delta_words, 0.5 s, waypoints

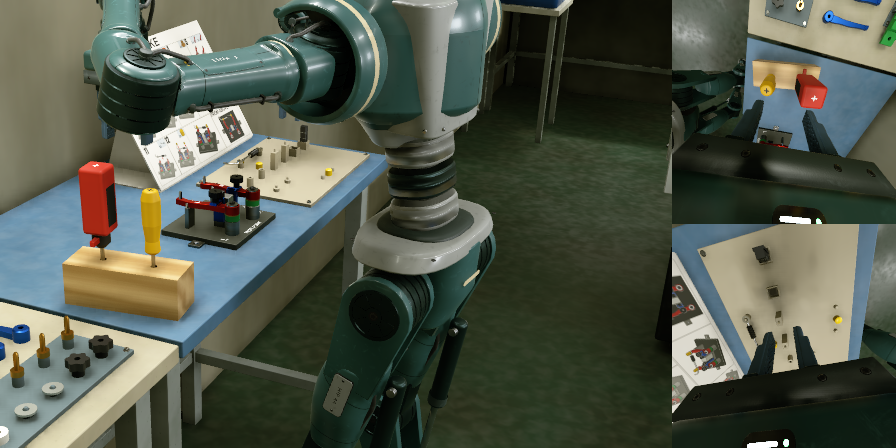R -74 622 2084, 0 100 -1, 93 0 -35, 27. L -291 460 1407, 0 100 0, -93 0 37, 56. Base. Camera 734, 2 39 92, 100 -4 0

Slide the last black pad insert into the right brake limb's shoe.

R right 25 down 10 away 89 tipaway 1 cw 1 L right 0 B500500500
